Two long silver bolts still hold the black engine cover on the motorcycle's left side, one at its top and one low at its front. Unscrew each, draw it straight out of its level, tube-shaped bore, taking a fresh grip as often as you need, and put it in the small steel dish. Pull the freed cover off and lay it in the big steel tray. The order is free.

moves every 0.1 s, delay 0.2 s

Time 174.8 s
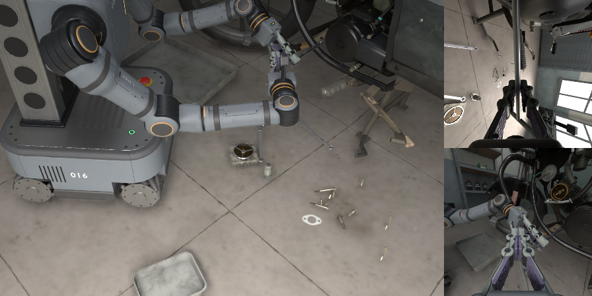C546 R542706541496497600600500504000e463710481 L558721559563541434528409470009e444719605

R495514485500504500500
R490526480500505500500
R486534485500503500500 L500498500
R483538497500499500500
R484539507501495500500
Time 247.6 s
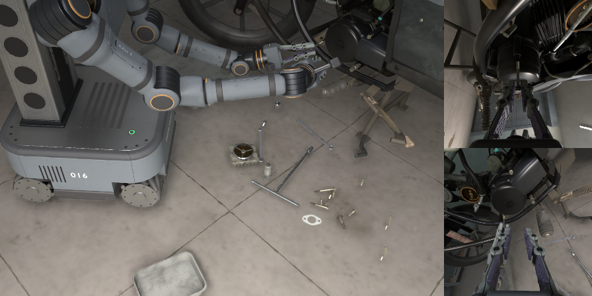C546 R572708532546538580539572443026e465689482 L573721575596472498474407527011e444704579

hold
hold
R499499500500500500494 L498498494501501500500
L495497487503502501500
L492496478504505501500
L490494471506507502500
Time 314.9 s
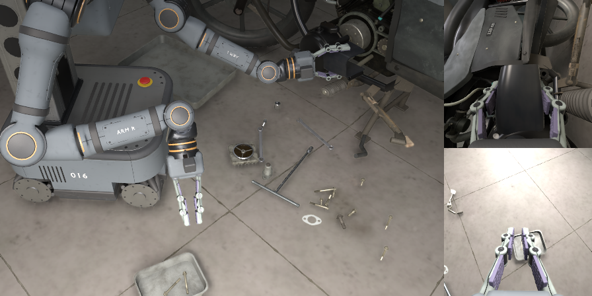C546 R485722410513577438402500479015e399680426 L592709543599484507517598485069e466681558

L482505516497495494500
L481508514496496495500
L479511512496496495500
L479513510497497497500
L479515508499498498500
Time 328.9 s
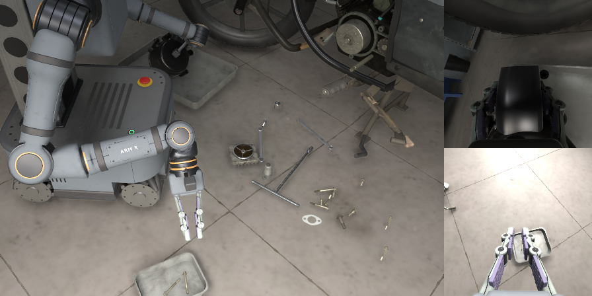C546 R485737410513577437402500479015e399695427 L463768663465553577571569484069e411699617

L493503507494499496500
L490505509492499493500
L489507510491499492500
L488509510490499491500
L488510511490498491500
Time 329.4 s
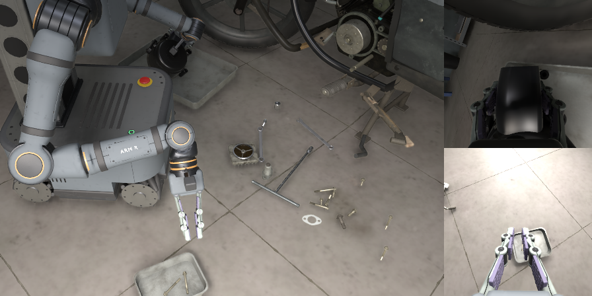C546 R485737410513577437402500479015e399695427 L460770666470563571577560479069e408694623

L488511511490498490500
L488514511490498490500
L488514511490499490500
L489514510491499491500
L489513509492499492500
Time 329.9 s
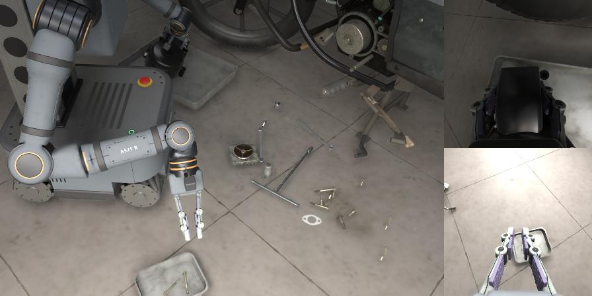C546 R485737410513577437402500479015e399695427 L455777671484581556588537470069e404676638

L490513509492499493500
L491512508493499493500
L492511508494499494500
L493510506495499495500
L494509506495499496500
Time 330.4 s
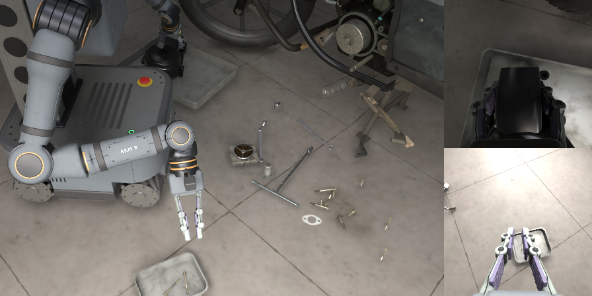C546 R485737410513577437402500479015e399695427 L452783673497590543593519467069e404668643

L495507504497499498500
L496504504498499499500
L497501502
hold
L499498501
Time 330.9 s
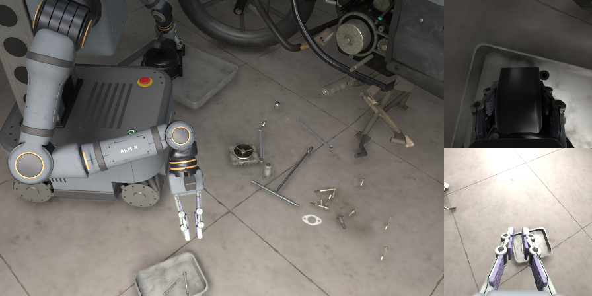C546 R485737410513577437402500479015e399695427 L450788675506594535594506467069e402667643

hold
hold
L499500501501499502500
L498501501500498500500
L498502500499497499500
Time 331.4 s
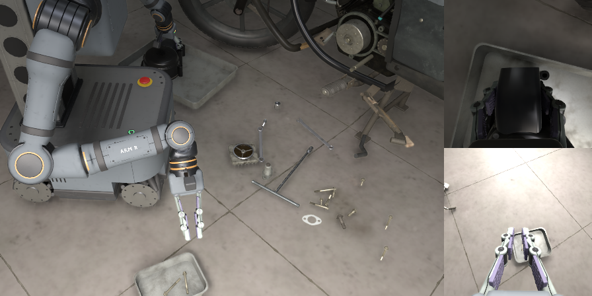C546 R485737410513577437402500479015e399695427 L450788675507594534594506467069e402667643

L498502500499497500500
L499503500498497500500
L499504500498497499500
hold
hold
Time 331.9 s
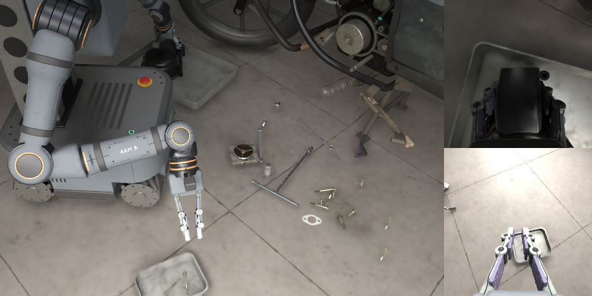C546 R485737410513577438402500479015e399695427 L449788676509594533595502468069e402667642

hold
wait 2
L500504500502497498511
L501503500501496500500
hold
L501500500
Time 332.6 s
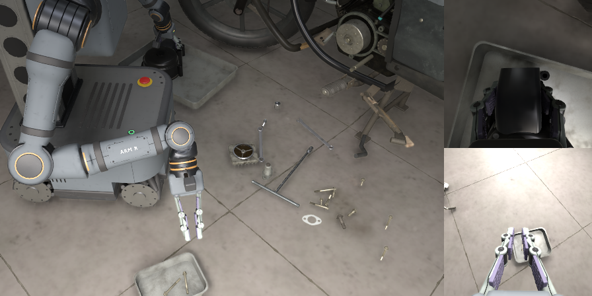C546 R485737410513577438402500479015e399695427 L449789676509594533595502469070e402667642

hold
hold
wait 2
R500496500e500497500 L500496500e500497500
R500491500e500491500 L501490500e500491500
R500483500e500483500 L501482500e500484500
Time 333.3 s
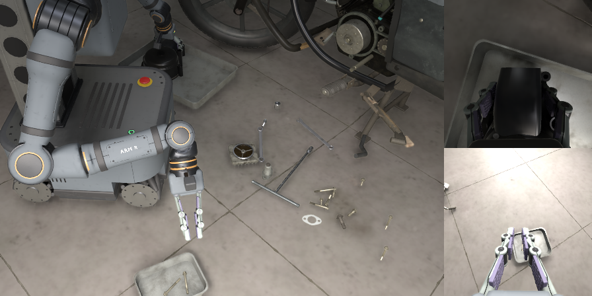C546 R485737410513577437402500479015e399695427 L449789676508594533596502472080e402669642

R500476500e500476499 L500475500e501476501
R500469499e501471495 L500469500e502467504
R500468499e501470495 L499468500e502466504
R500469499e501470496 L500469500e502467503
R499472500e500472499 L500471500e501471501
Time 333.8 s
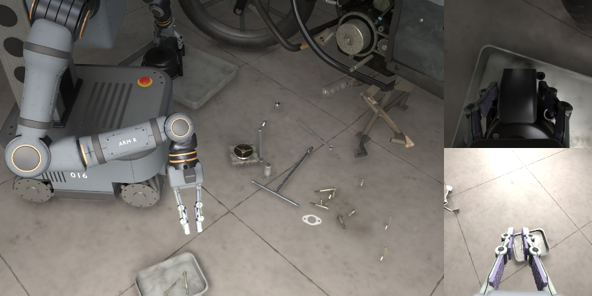C546 R485728410513577437402500479015e399685425 L449780676508594534596502472080e402658643

R499473500e500473500 L500472500e500473500
R499474500e500474501 L500473499e500474500
R500475500e500475502 L500474500e499476499
R500474500e500474501 L500473500e500474500
R500474500e500474501 L499473500e500474499
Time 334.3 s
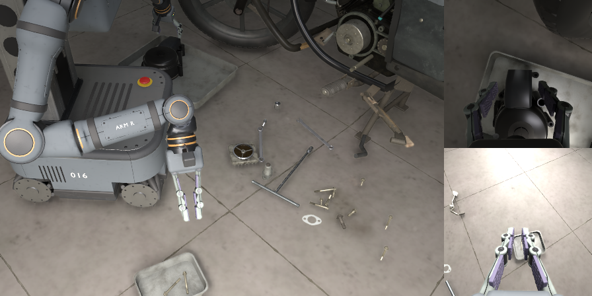C546 R485716410513577437402500479015e399673425 L449768676508594534596502472080e402646643

R499473500e500473500 L500473500e500474500
R499474500e500474500 L500474500e500475499
R500474500e500474500 L500474500e500475499
R500475499e500475501 L500474500e499475499
R500477499e499476504 L500477500e498480497
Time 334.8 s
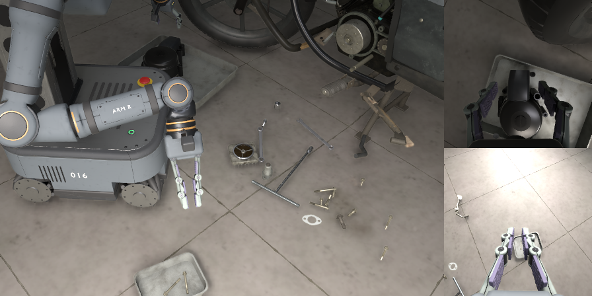C546 R485706411513577437402500479015e399664425 L449758676508594534596502472080e402637643

R499483500e498481506 L500482500e497487494
R499490500e498489506 Le497493495
hold
hold
L500498500
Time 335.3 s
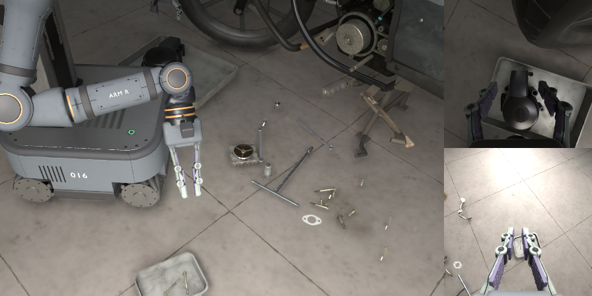C546 R485697410513577437402500479015e399655427 L450750676508594533596502472080e402629642

R500499500
hold
hold
hold
hold
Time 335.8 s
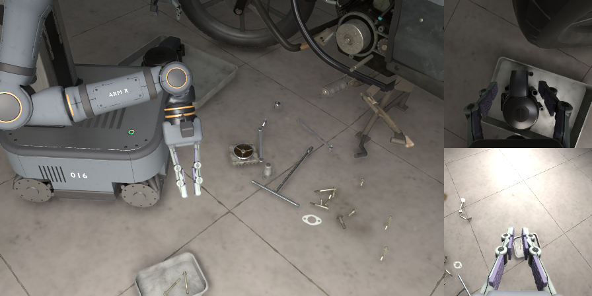C546 R485697410513577437402500479015e399655427 L449749676508594534596502472080e402629642

hold
hold
hold
hold
hold
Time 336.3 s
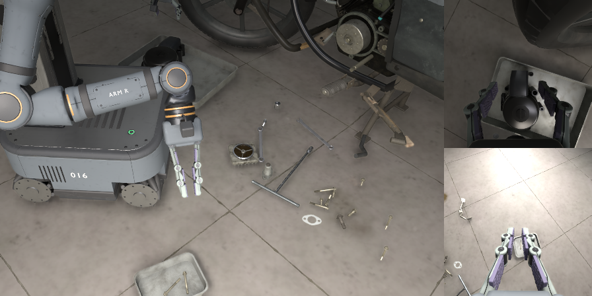C546 R485697410513577437402500479015e399655427 L449749676508594534596502472080e402629642

hold
hold
hold
hold
hold
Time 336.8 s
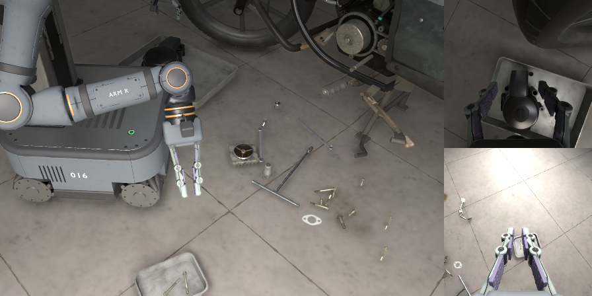C546 R485697410513577437402500479015e399655427 L449749676508594534596502472080e402629642

done
